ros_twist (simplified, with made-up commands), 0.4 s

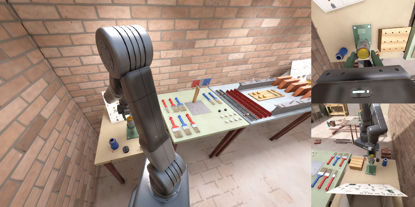R 357 292 205, 0 -1 -100, 42 -91 1, 47. Base. Camera -87 17 768, 74 14 -66, 19 -98 0

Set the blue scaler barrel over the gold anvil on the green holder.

twist: {linear: {x: -0.021, y: 0.017, z: 0.061}, angular: {x: 0.00, y: 0.00, z: 0.00}}
gripper: {position: 0.067}
cmd_vel: {linear: {x: 0.000, y: 0.000}, angular: {z: 0.000}}
